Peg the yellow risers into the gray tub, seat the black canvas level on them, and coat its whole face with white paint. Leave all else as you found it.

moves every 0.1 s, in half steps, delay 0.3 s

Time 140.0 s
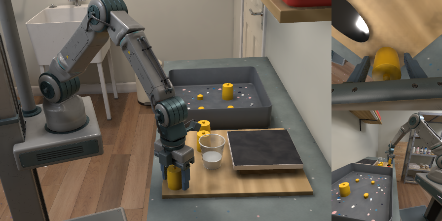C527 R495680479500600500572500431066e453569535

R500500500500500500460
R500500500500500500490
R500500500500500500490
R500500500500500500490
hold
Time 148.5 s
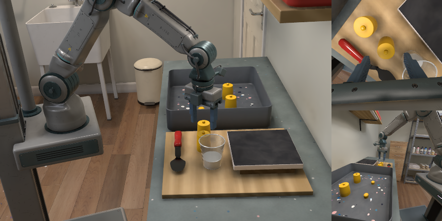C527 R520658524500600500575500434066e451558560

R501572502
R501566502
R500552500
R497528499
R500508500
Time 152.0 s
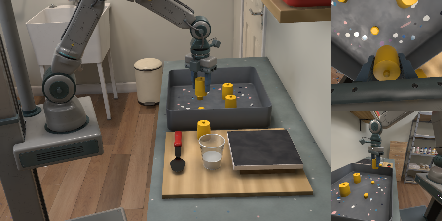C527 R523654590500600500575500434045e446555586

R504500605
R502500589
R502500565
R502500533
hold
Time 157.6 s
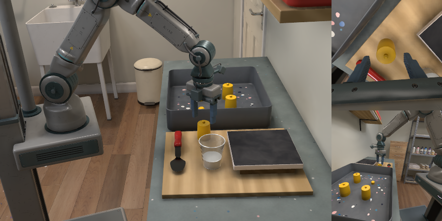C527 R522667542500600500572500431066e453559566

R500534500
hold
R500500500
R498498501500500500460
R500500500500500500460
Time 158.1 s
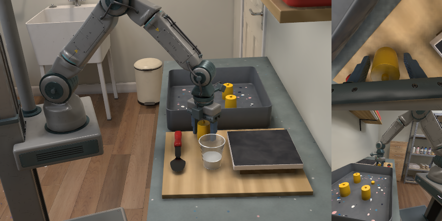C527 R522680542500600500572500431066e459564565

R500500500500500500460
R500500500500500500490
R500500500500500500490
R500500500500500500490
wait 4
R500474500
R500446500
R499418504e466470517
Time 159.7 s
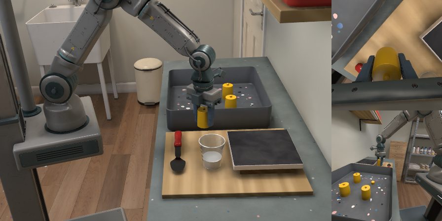C527 R522662544501600500572500431044e450556569

R504498611
R504500611
R506500611
R505500607
R503500590
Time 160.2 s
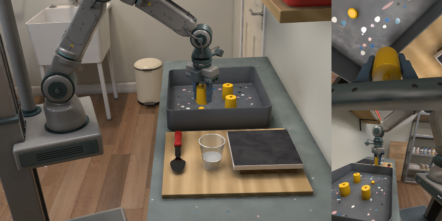C527 R523657572500600500572500431044e447555580

R503500567
R502500535
hold
hold
hold
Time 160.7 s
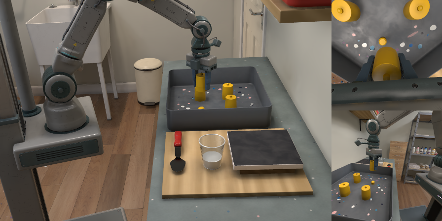C527 R525657595501600500572500431044e447556588

hold
hold
R498522501
R497548503
R495574504
R495584504
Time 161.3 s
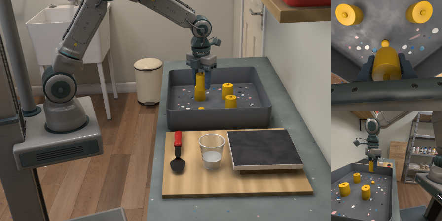C527 R525657596501600500572500431044e448557588

R496572501
R500554500
R500538500
R498528501
R498524501
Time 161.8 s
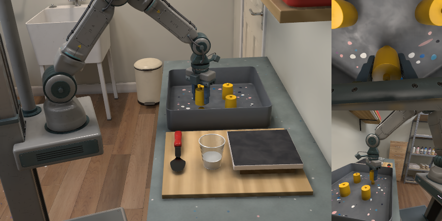C527 R524675597500600500572500431044e456563590

R500522500
R499514498
hold
hold
R499504498501500502521
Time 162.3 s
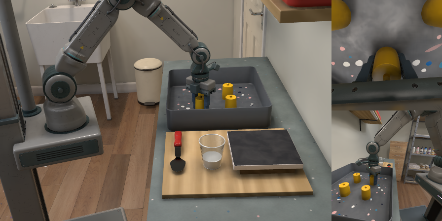C527 R524682597501600500572500431045e458565590

R500496500
R500474500
R500446500
R499416498499500498500e459466498
R502400493499500496504e450462497
R504400475494496489500
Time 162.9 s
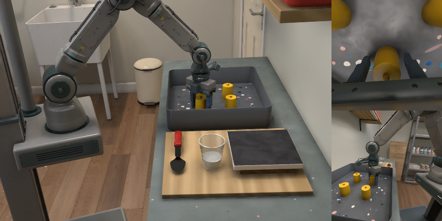C527 R524679597500600501572500431065e456563589

R506416451491490480504
R506440436488486472500
R509462431486486469505
R510472428486486467500
R512474428486484467504
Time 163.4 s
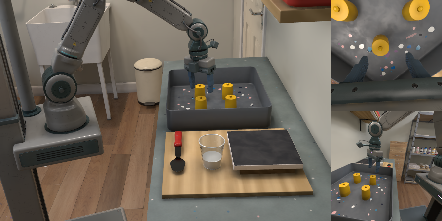C527 R525655590511599496575489435073e441552586

R509478426488484466500
R509484426490484465505
R509488426490484465500
R509490426490486465504
R510492428490486467500
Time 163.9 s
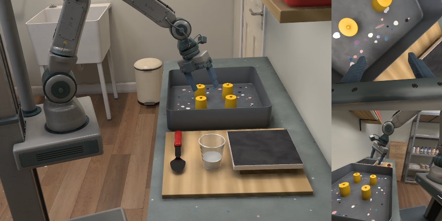C527 R527648570542590489575459449088e429546579

R510494428490488467504
R509494426490490465500
R508498429487490464505
R506504430485490465500
R507510431483492466504
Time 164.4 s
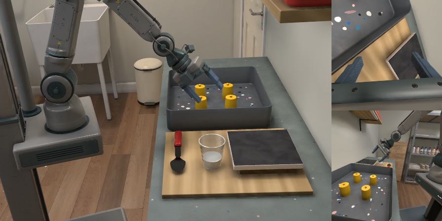C527 R529646551569572488564433463095e426545569

R507516431481496466500
R506520434479498467503
R505524437476500468500
R503526439473502472500
R503522450475504477500
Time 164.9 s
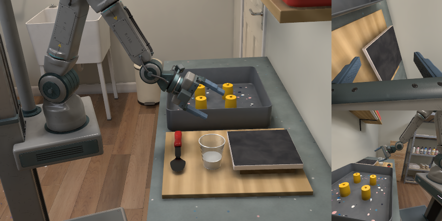C527 R531649533588545484542411480108e437550561

R501516461481504482500
R499508479490504489500
R499504492496502495500
hold
hold
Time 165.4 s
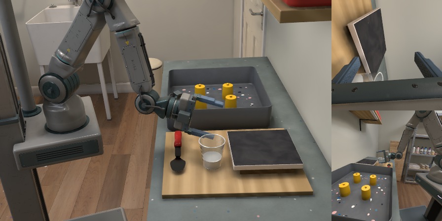C527 R531654520595522476522402499107e452560555

hold
hold
R515514501501500497500
R532530501500500494500
R543540501499500492500
R548538502499500492500
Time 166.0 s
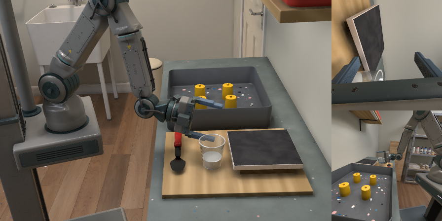C527 R532655519595520475520402499107e454562554

R546528498500500494500
R544516492
R541506489
R537504491
R524504496501500502500
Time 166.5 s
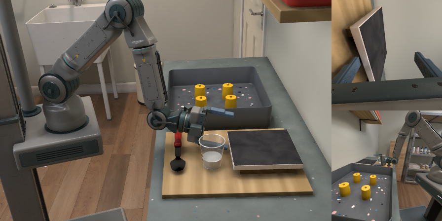C527 R543663519596514476514401500107e466573553

R508502497501500504488
R498500501499500504500
R498500501500500506478
R500500500500500506500
R500500500500500506480
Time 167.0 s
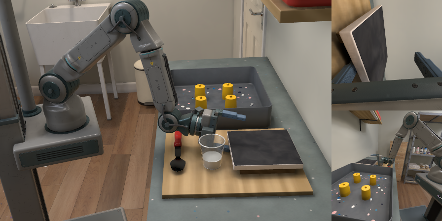C527 R550664517596516476516401499096e467574553

R500502500500500506500
R500500500500500506480
R498500501499500504500
R498500501499500504500
hold
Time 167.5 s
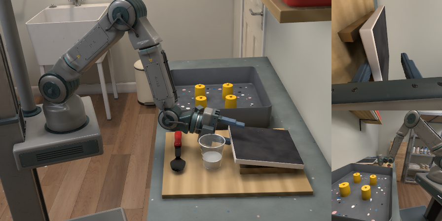C527 R550665517595521476522402499040e465572554

hold
hold
R500500500500500500479
hold
hold
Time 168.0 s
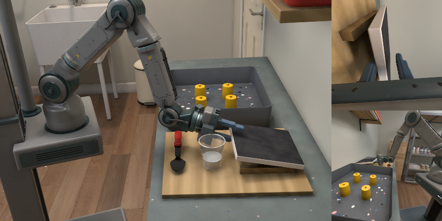C527 R549665517594523476524403499035e465571554

R500500500
R500500500500500500492
R500500500500500500492
R500500500500500500492
hold
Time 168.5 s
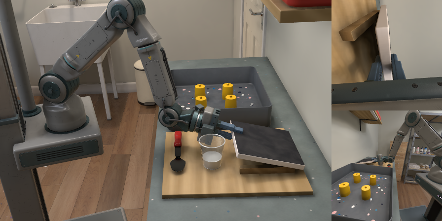C527 R550665517594523476524403499016e465571554

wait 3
R498478505
R497456514
R489440540500500500500
R482438566
R479438582500500500500e442446545
R476444587e441452543
R475454590
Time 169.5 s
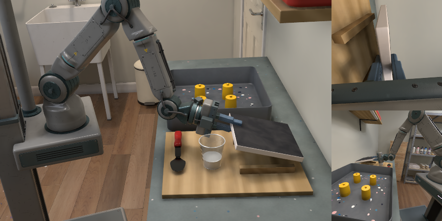C527 R548656523594524475525403499016e456562560

R475462594500500500500
R475474596499500503500
R474484599
R475492601
R473496601500498500500
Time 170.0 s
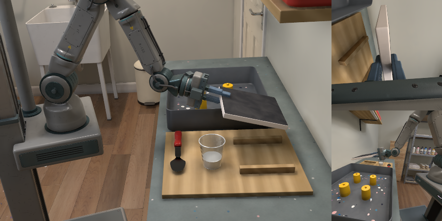C527 R542643547594525475525403499016e442552573

R473498601
R472500599501500502500
R473502601
R473504601
R473508601e500506534
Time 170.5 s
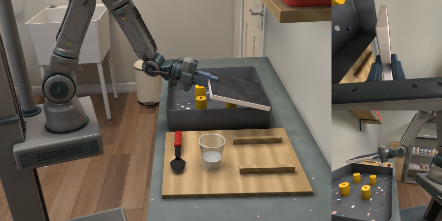C527 R535642574593526476527404499016e436550584

R472508599500498500500e502508535
R474510597e504510539
R474512597501500502500
R480512580
R484508557
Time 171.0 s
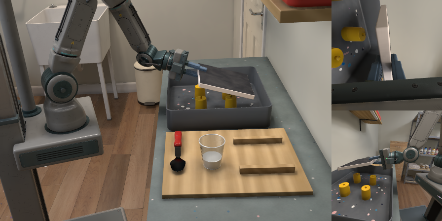C527 R527643601593527476528404499016e436551594

R491504529500498500500
hold
hold
R500498500499500498500
hold
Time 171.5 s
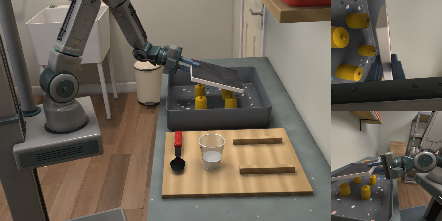C527 R523646617593528476529404499016e436553600

R500500500
hold
hold
R503516503
R506532504
R506540506
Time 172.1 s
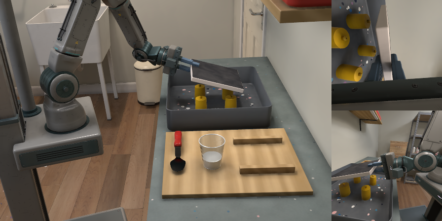C527 R523646617593528476528404499016e436554600

R504538505
R501532504
R501524502
R496514499
R491508499
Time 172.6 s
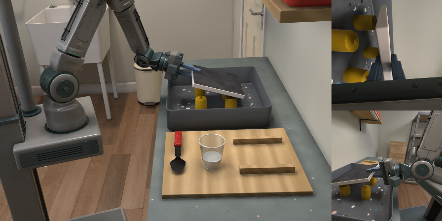C527 R524654618593528476528404499016e443559605

hold
R497502499499502503540
R499502498499502504540
R500502500501500504540
R500498500501500502540
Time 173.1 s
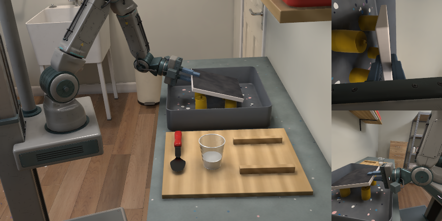C527 R524657618593526476527404499016e445561607

R500498500500500500540
R500500500500500500519
hold
hold
hold
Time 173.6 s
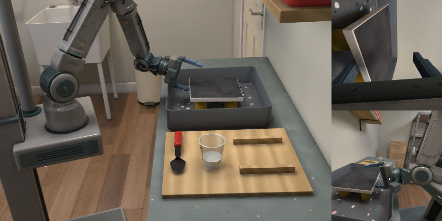C527 R524657618593528475528404499110e444560607

hold
R503502501501500508500
R506506500501500519500
R508510499500500530500
R508514499500500536500
R503508501501500538500
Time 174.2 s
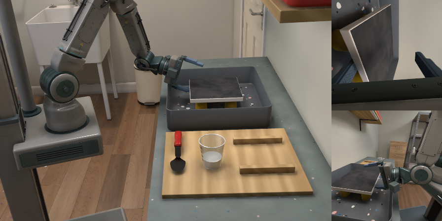C527 R524658618591534475535406498110e443559605

R495500504501500538500
R484482508502500535500
R475462507503500531500
R473444491508504516500
R479438465513512502500
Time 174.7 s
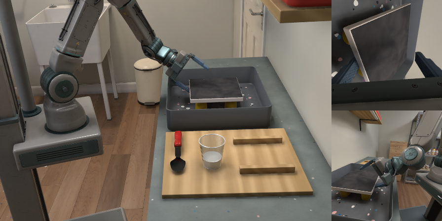C527 R524658619574562475563423498110e438553598

R487460441519520493500
R494486426522526490497
R499498422524528489500
R498500420524528489500
R497498420526526489500
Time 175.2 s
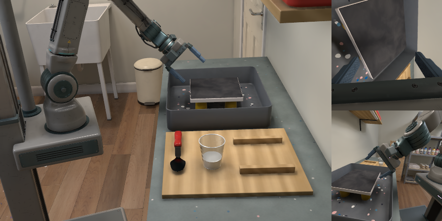C527 R519647608570567476564426479107e426546588

R496500418525526487497
R496500418523528487500
R497500420524528489500
R498498420526528489500
R498498420526528489500
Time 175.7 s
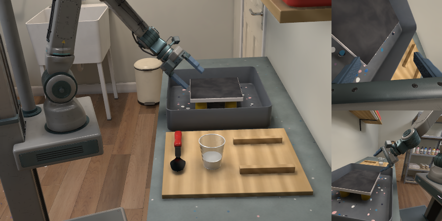C527 R518647587571565473546428448104e421544582

R497500420524528489500
R497500420523526487497
R497500420525526487500
R497500420526528489500
R497500420526528489500
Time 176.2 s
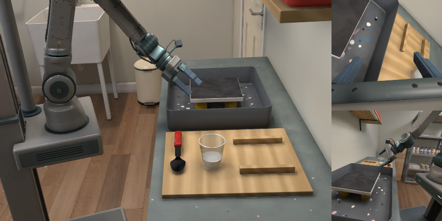C527 R517647565571564470523440424101e418543576

R497500420526528489497
R496502418526528489500
R497504420523528487500
R497508420523528487500
R498512420526528489500
